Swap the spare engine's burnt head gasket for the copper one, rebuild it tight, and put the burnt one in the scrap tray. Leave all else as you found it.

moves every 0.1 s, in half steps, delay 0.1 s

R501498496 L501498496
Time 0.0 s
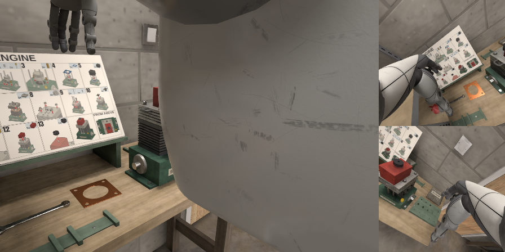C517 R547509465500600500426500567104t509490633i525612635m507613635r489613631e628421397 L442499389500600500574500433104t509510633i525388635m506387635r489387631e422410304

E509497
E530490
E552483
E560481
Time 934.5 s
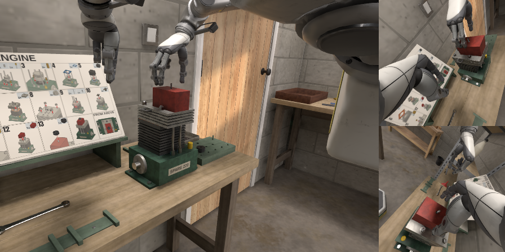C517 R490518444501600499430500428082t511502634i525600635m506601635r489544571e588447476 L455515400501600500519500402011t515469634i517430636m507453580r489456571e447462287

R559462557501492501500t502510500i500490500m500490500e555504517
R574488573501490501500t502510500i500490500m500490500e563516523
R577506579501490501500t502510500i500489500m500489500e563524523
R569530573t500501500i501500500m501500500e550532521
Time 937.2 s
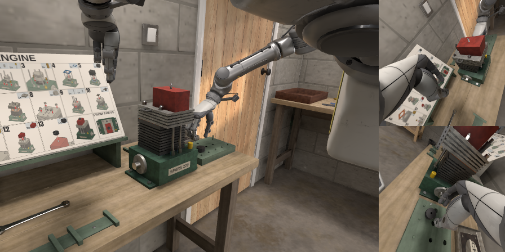C517 R518579482500600500417500444043t514521634i526580636m507581635r489544572e609479487 L455515400500600500519500402011t515469634i517430636m507453580r489456571e447462287

R500498497
hold
hold
R506518492
R510536488
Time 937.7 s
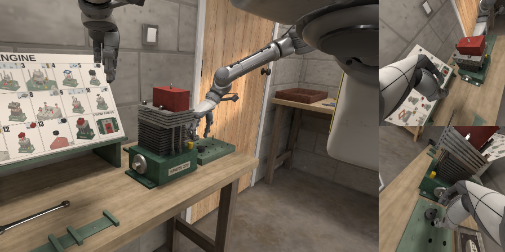C517 R517579482500600500417500444043t514521634i526580636m507581635r489544572e608479487 L455515400500600500519500402011t515469634i517430636m507453580r489456571e447462287

R510544488
R506538492500502500500
R503534494
R503530497
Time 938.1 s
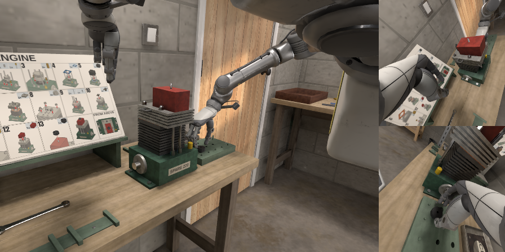C517 R519587480500600499417500444043t514521634i526580636m507581635r489544572e608484487 L455515400500600500520500402011t515469634i517430636m507453580r489456571e447462286

R503516497
R503504497
hold
hold
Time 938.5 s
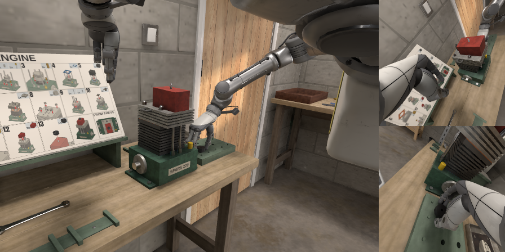C517 R519591480500600500417500445043t514521634i526580636m507581635r489544572e607487486 L455515400500600500519500402011t515469634i517430636m507453580r489456571e447462287

R501498499500502500500t500503500i500496500m500497500
R501498499500504500500t501504500i500495500m500495500
R501498499500500500500t501504500i500495500
Rt501503500i500494500m500496500
Rt500503500i500495500m500496500
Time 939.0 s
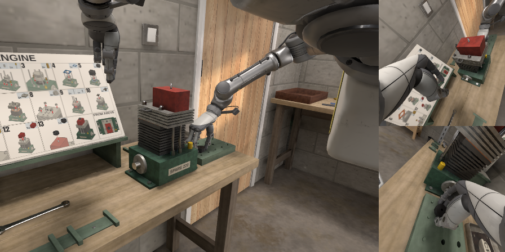C517 R519591480500600500416500445035t514525634i526575636m507577635r489544572e607487486 L455515400500600500519500402011t515469634i517430636m507453580r489456571e447462287

R501498499501502501500t500503500i500494499m500496500
Rt500498500i500500499m500495500
R501498499500498500500t500502500i500498500m500499500
Rt501509498i499496499m500499499r500500498
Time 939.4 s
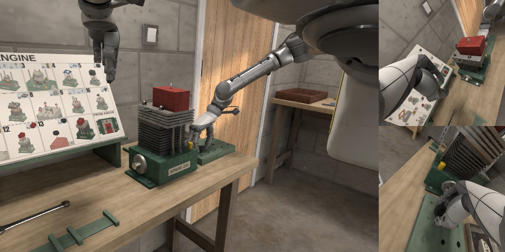C517 R519591480500600500416500446031t514525634i526571635m507572635r489544572e607487486 L455515400500600500519500402011t515469634i517430636m507453580r489456571e447462287

R501498499500498500500t501513498i499494499m500498499r500500497
R501498499t501511498m500497499r500500497
Rt501510498i499494499m500496499r500500497e490498498
Rt501510498m500495498r500500497
